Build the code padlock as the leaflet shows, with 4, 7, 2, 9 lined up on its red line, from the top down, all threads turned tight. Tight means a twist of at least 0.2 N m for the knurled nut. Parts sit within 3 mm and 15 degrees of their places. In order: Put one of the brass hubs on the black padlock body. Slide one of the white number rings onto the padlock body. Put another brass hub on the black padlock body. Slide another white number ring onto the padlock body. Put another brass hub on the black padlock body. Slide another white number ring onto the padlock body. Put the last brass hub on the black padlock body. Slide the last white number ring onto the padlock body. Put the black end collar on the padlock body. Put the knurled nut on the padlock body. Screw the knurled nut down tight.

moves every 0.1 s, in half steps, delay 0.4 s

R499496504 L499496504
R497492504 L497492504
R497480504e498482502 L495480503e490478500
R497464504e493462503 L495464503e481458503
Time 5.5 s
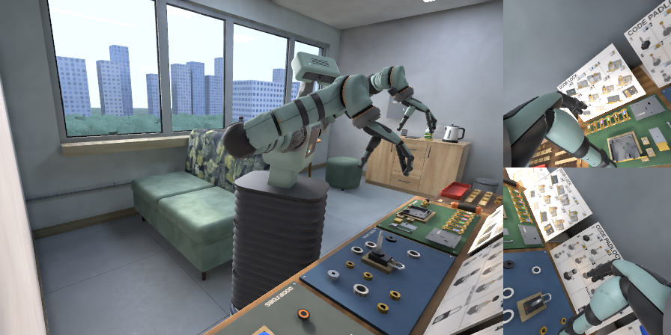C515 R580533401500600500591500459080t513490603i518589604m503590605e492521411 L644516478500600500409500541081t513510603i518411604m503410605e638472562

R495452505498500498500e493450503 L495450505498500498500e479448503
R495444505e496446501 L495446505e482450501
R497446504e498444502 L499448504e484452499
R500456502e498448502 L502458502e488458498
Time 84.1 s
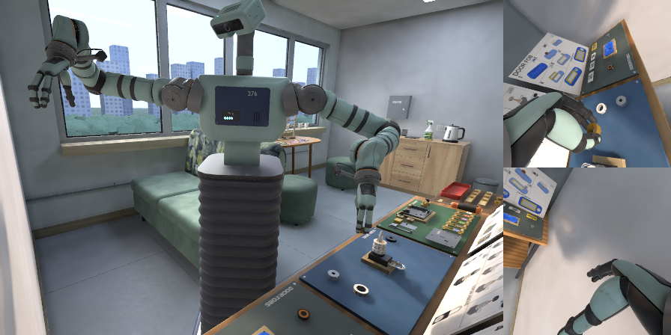C515 R380502409500600500497500400080t513490603i518589604m503590605e355484496 L572573400501600500527500596013t512475604i521450605m505448605e620521481

L531502507500574502500
L531502509500576502500
L531502507500576502500
L529502507502572500500
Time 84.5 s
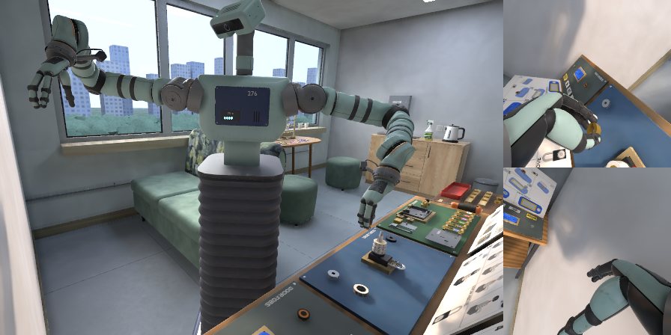C515 R380502408500600500497500400080t513490603i518589604m503590605e355484496 L578571401501600500578499562013t512475604i521450605m505448605e624507478

L527502509502564500500
L523500506500554500500t503489497i498507498
L515500505500540498500
L510498504502524498500
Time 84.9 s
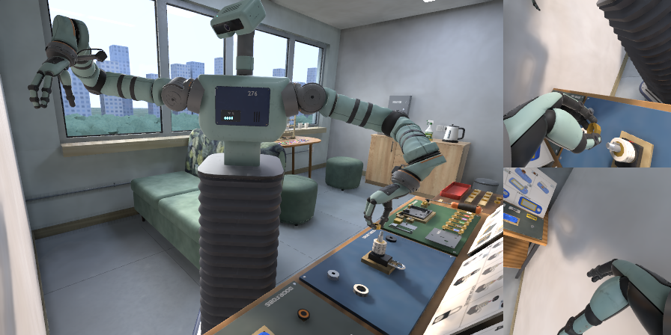C515 R380502409500600500497500400080t513490603i518589604m503590605e355484496 L583572403500600499599500517013t512475604i521450605m505448605e622511474

L506496503
L502498502500502500500
hold
hold
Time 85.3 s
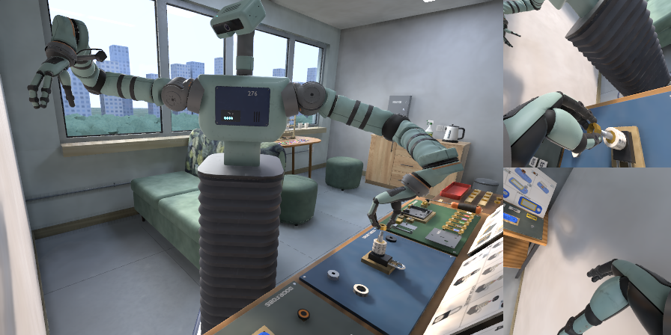C515 R380502408500600500497500400080t513490603i518589604m503590605e355484496 L588573404500600500598500480013t513475604i520449606m505449605e619514466

hold
hold
L499496504t500488497
hold
L499496504
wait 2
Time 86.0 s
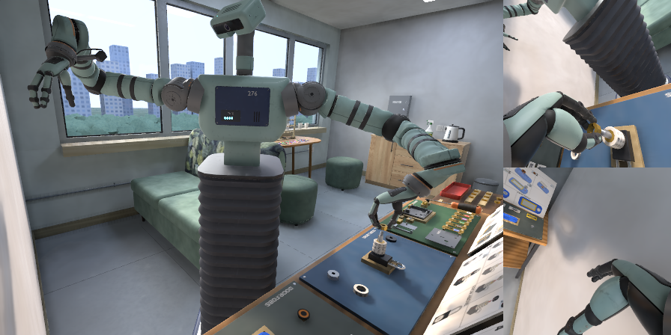C515 R380502408500600500497500400080t513490603i518589604m503590605e355484496 L588573404500600500598500479013t513475604i520449606m505449605e619514466

L502506502
L502516502
L502520502
L500522502500500498500
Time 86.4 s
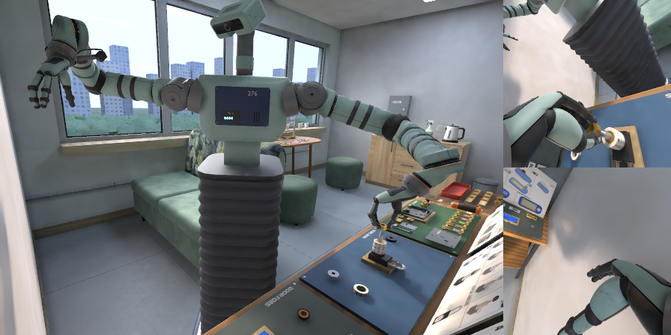C515 R380502408500600500497500400080t513490603i518589604m503590605e355484496 L588573404500600500598500479013t512475605i520449606m505449605e619514466

L500522502
L500522502
L500520502
L500514500
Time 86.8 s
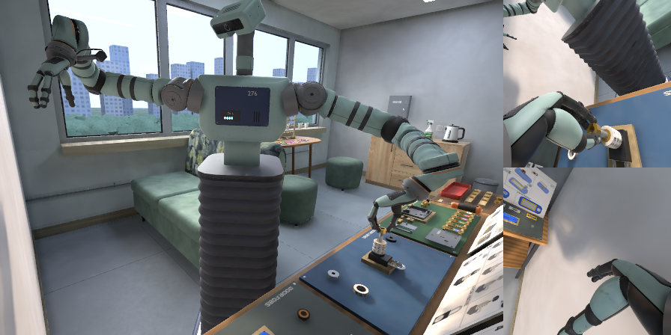C515 R380502408500600500497500400080t513490603i518589604m503590605e355484496 L588576404500600500598500479013t512475605i520450606m505449605e619516466

L502508500
hold
L500500502
hold
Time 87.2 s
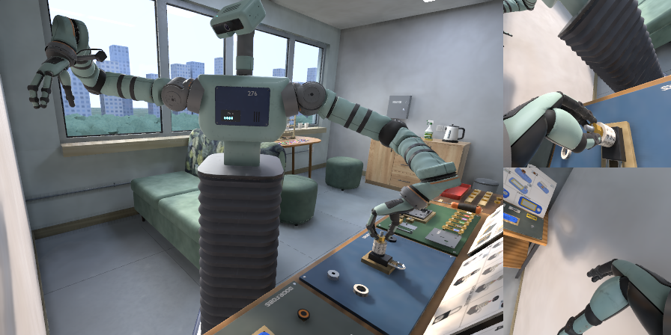C515 R380502408500600500497500400080t513490603i518589604m503590605e355484496 L588582404500600500598500479013t512475605i520449606m505449605e617520465

Lt501491497i499505498m500503498
L502498502t500497499i500502499m500501499
Lt500501500i500499500m500499500
Lt500501500i500499500m500499500
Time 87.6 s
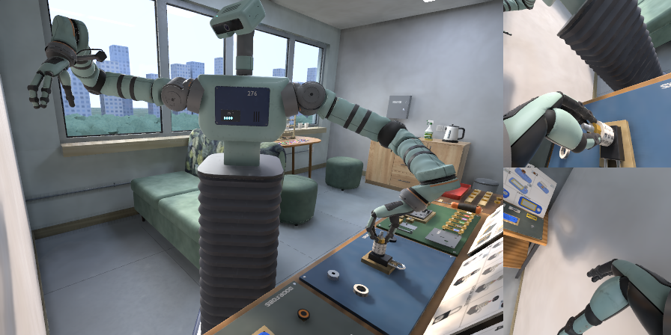C515 R380502409500600500497500400080t513490603i518589604m503590605e355484496 L588582404500600500598500479013t512475605i520450606m505449605e617520465

L500496502t500502500i500498500m500498500
L500494502t500502500i500497500m500497500
L502490502t501505500i500492500m500494500
L502480502500498500500t501510500i500488500m500489501
L500466500500492500500t501512500i500486500m500487501
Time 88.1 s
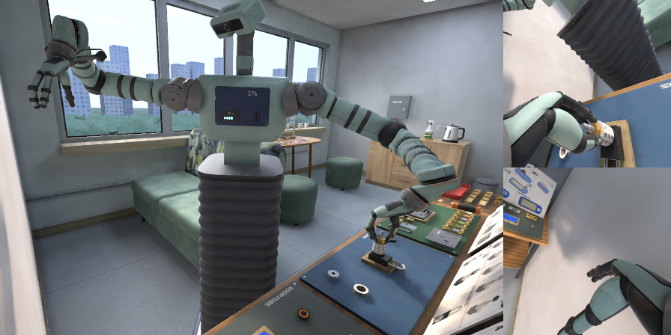C515 R380502408500600500497500400080t513490603i518589604m503590605e355484496 L588582404501600500598500479017t512477605i520448606m505447605e617520465

L498444498500472500500
L493434493500452502500
L474452471500438502500
L456480448500430500500
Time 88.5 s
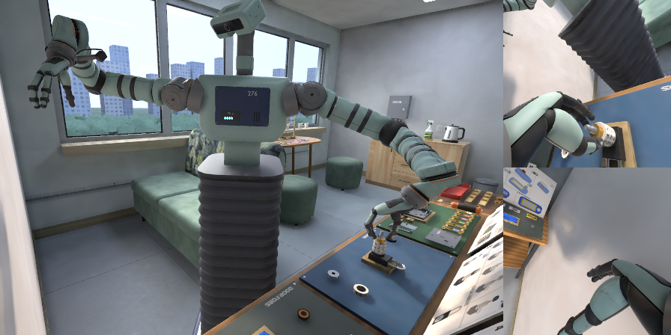C515 R380502408500600500497500400080t513490603i518589604m503590605e355484496 L588579404501600500598499481035t512485605i520437606m505437605e618517466

L447510432500426500500
L443536428498424502500
L447554430498424500500
L450564437498426500500e469554468
